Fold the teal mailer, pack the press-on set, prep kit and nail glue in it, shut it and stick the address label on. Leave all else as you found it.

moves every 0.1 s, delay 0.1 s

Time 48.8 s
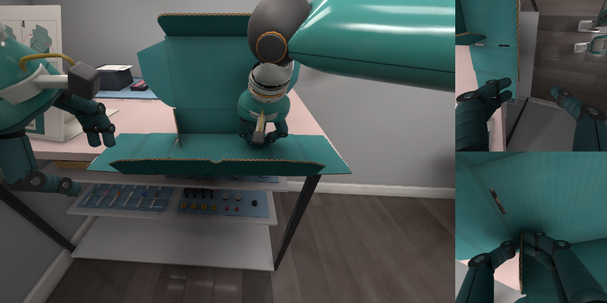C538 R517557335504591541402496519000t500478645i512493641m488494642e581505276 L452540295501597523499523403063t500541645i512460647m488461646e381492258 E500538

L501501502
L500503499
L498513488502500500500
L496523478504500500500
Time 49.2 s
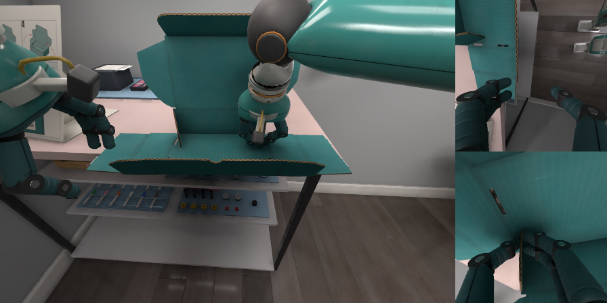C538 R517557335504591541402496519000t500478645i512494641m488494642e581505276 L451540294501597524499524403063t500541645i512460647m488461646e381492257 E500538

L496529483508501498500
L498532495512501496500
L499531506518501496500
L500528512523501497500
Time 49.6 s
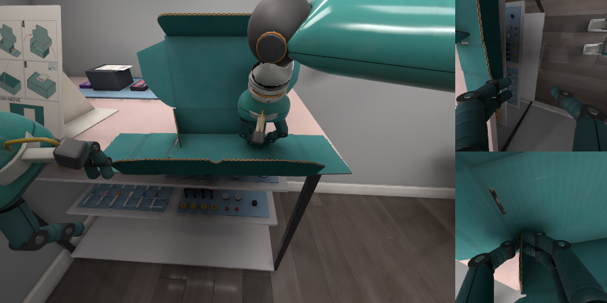C538 R517557335504591541402496519000t500478645i512493641m488494642e581505276 L450553288504593538500538407063t500541645i512460647m488461646e377498247 E500538

L501524515527500498500
L501518517528500499500
L502508521522500500500e504518484
L502498525513500499500
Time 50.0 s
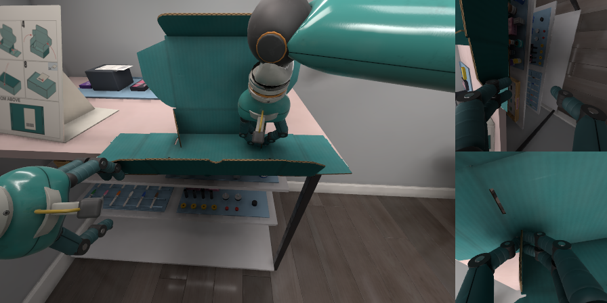C538 R517557335504591541402496519000t500478645i512494641m488494642e581505276 L450561295506572569501569428063t500541645i512460647m488461646e376509234 E500538

L505490527500501495500
L508486526488502492500
L513482522479500492500
L518481516476495493500e513479543
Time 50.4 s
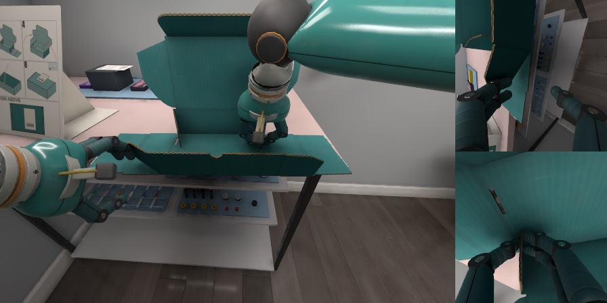C538 R517557335504591541402496519000t500478645i512493641m488494642e581505276 L453557306512574566506566425062t500541645i512461647m488461646e377507238 E500538

L524483509477488493500i500498500
L526486505480482494500
L528489502485476496500
L528492502489472497500i500498500
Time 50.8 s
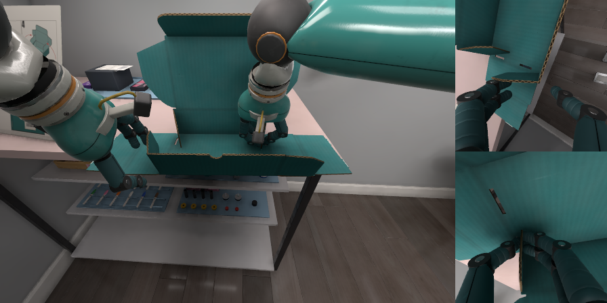C538 R517557335505591541402496519000t500478645i512493641m488494642e581505276 L463550308510590542528538412063t500541645i512461647m488461646e386503255 E500538

L527496503492469496500e542515524
L524499505495468496500
L523501506498468497500
L522502506499469496500e533503517
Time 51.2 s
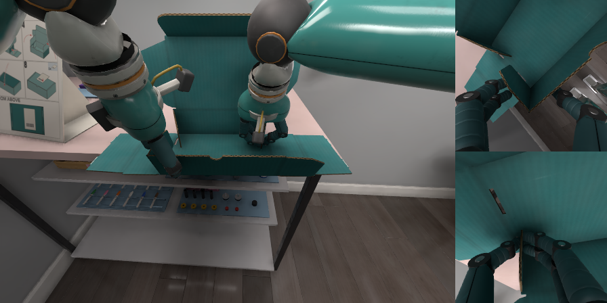C538 R517557335505591541402496519000t500478645i512493641m488494642e581505276 L473548308498594533567526430064t500541645i512459647m488461646e404510266 E500538

L521502504499474495500e523490518
L518502502498481495500i500501500e516492512
L508501501499493497500i500502500e505496504
L496501500500507500500t500499500i500501500m500501500
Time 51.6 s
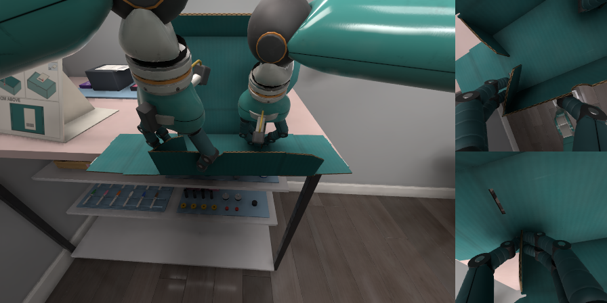C538 R517557335505591541402497519000t500478645i512493641m488494642e581505276 L481548309493595529588520456065t500541645i512459647m488458647e415509272 E500538

L482500499502523503500t500495500i500503500m500504500
L473500498502535505500t500491499i500506499m500507499
L468502498504540507500t500490499i500507500m500507500
L467505499506540507500t500504500i500499500m500499500
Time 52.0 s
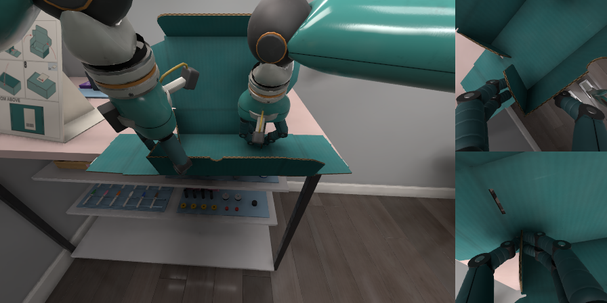C538 R517557335504591541402496519000t500478645i512493641m488494642e581505276 L473548308500594534564526428056t500535645i512462646m488462646e405505270 E500538

L466508500509540506500
L467510501511537505500
L479507502507523503500
L493503502503508501500
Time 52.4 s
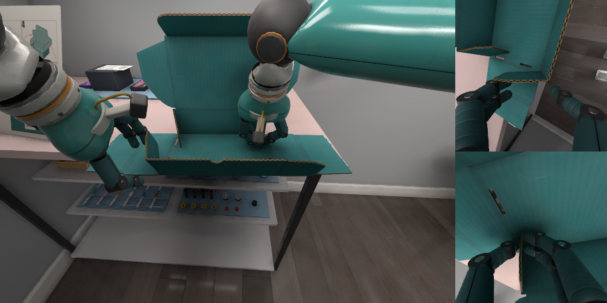C538 R517557335505591541402496519000t500478645i512493641m488494642e581505276 L459551308514589544515542411062t500540645i512461646m488461646e384496258 E500538

L500501502
hold
L500501502499500500500
hold
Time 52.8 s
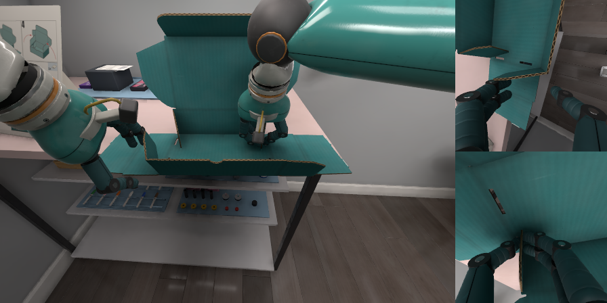C538 R517557335504591541402496519000t500478645i512493641m488494642e581505276 L459551308515588545513544411063t500541645i512460646m488460646e381495255 E500538

hold
R503517501497500500500 L494504492507490488500
R503517501495500500500 L487508483513481477500
R503517501495500499500 L484509478516478473500
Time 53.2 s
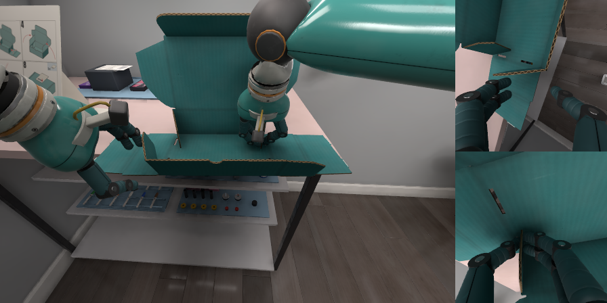C538 R516557334504592539402497519000t500478645i512493641m488494642e581505276 L457552306520583552526547416063t500541645i512460646m488460646e378496251 E500538

R503517501495500500500 L486508479516479474500
L489508480516479474500
R503517501498499500500 L490508481516479474500
L491506487511485482500
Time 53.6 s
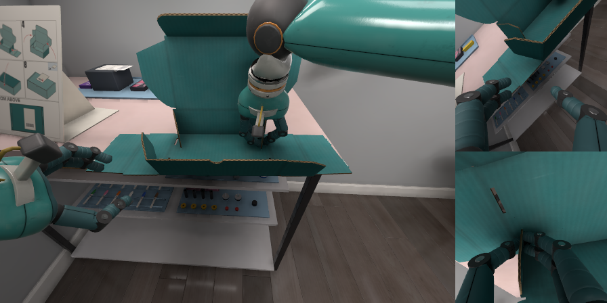C538 R517557335505594535402498519000t500478644i512494641m488494642e580504277 L451554297527558577568545442063t500541645i512460646m488460646e371508221 E500538

hold
hold
hold
R503512500 L500517503
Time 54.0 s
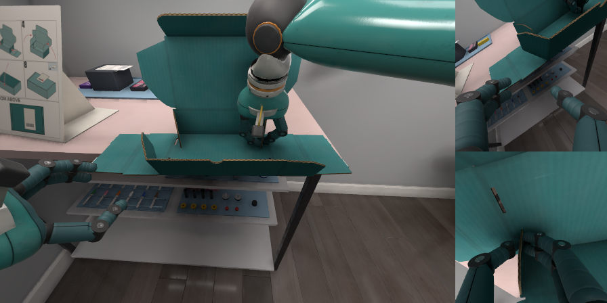C538 R517557335505594535402498519000t500478644i512494641m488494642e579504277 L449555295525550583578541452063t500541645i512460646m488460646e373515205 E500538

R503508500 L501532505
R503504500 L501537505
R503500501 L501535505
R502500501 L500530508
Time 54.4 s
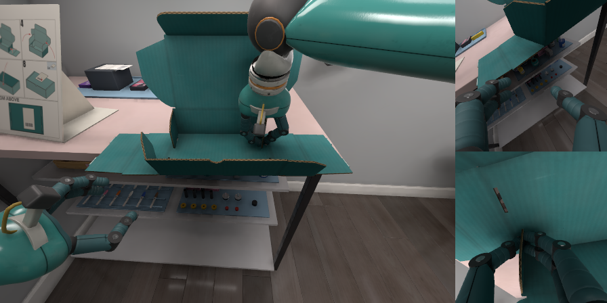C538 R517556334505594534402498519000t500479645i512495643m488495643e580503277 L449567296525550583578541452063t500541645i512460646m488460646e378520202 E500538

Rt500510497i500493497m500497498 L500522513
Rm500495498 L500512517e505505515
L500506520e502501520
R500506499501500500500 L500503520e502500519
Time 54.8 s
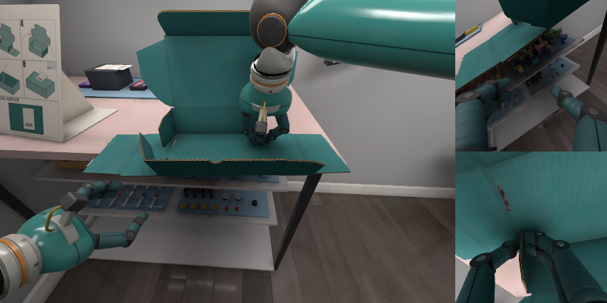C538 R518556334505594534402498519000t500480645i512495644m488496644e580503277 L449574303525550583578541452063t500541645i512460646m488460646e382525204 E500538

R500509499502500500500m500495497 L500501517e502500516
R500511499502500500500 L500502509
R500513499502500500500
R500515499503500500500
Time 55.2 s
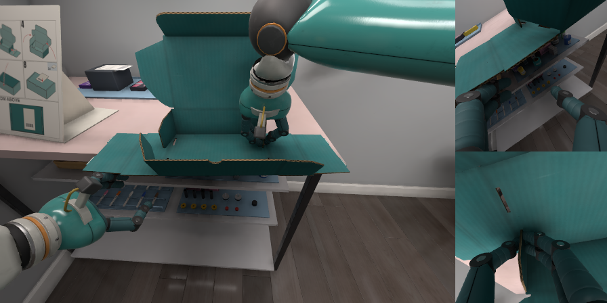C538 R517557335505593537402497519000t500479645i512494643m488495643e581504277 L449575309525550583578541452063t500541645i512460646m488460646e382525211 E500538

R501517499502500500500t500511496i500497499m500497499
R502517499
R502517499
hold
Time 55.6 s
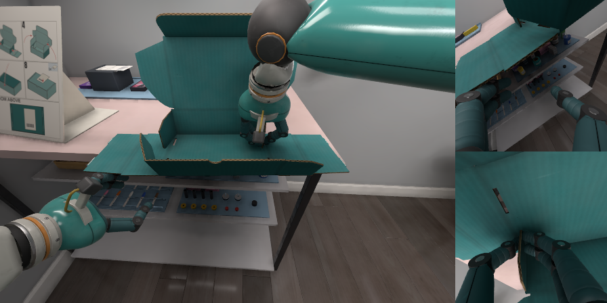C538 R517557335505591541402497519000t500479644i512493642m488495643e581505276 L449575309525550583578541452063t500541645i512460646m488460646e383525211 E500538

hold
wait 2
L500499502
hold
L500499502
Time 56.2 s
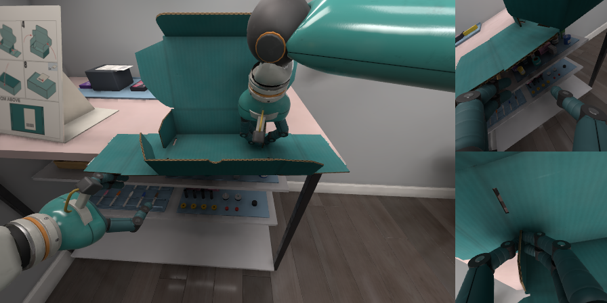C538 R517557335505591541402497519000t500479644i512493641m488495643e581505276 L449575309525550583578540452063t500541645i512460646m488460646e382525211 E500538

hold
hold
hold
L499489501500499500500
L499477500
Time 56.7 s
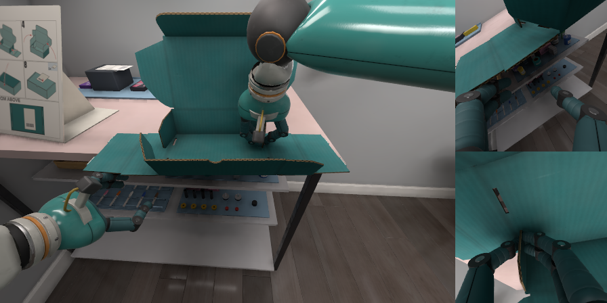C538 R517557335505591541402497519000t500479644i512493641m488495643e581505276 L449574309525550583578540452063t500541645i512460646m488460646e382525211 E500538

L499472500499499500500
L500472502498499500500e488485511
L503473503495500498500e488482519
L507474503492500497500e488479525
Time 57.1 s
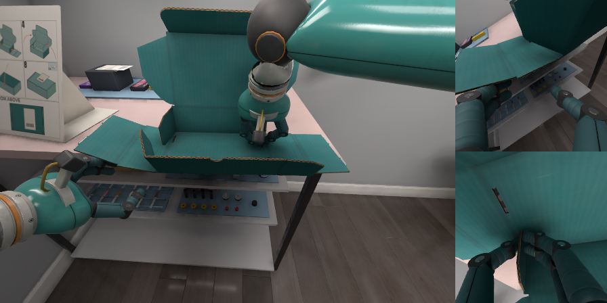C538 R517557335505591541402497519000t500479644i512493641m488494643e581505276 L449562308524552582579539453063t500541645i512461647m488460646e378521214 E500538

L509474503489501497500e490478529
L511475503489502498500e493478531
L513480502491503503500
L514483502494505510500
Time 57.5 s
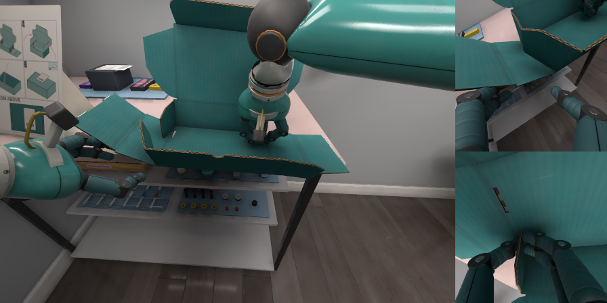C538 R517557335505591541402497519000t500478644i512493641m488494643e581505277 L453551308527562574579529447063t500541645i512461646m488460646e374512225 E500538

L514486502497508515500
L514489501498509517500
L514492501498510516500i500499501
L514493501498511515500
